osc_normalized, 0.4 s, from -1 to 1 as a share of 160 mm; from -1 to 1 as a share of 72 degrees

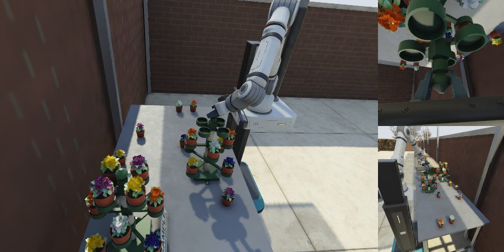R 349 -344 1086, -59 -39 -71, 55 -84 0, 30. Base. Camera 1070 -534 1506, -83 10 -55, 8 99 7

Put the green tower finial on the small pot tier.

[-0.003, 0.014, 0.000, 0.001, -0.001, -0.166, 0.23, 0.000, 0.000, 0.000]
